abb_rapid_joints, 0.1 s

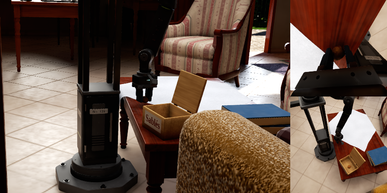R joints -56 104 93 0 -18 41, 170 166 36, 0 0 -100, 26 -97 0, 33. Camera 1801 -364 513, -92 30 -26, 30 95 5
MoveAbsJ [-56.1,104.5,93.3,-0.3,-17.8,41.3], vmax, fine, tool0;
g_MoveTo 33.2;

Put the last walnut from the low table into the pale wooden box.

MoveAbsJ [-49.6,98.1,97.5,-0.4,-16.6,36.0], vmax, fine, tool0;
g_MoveTo 20.0;
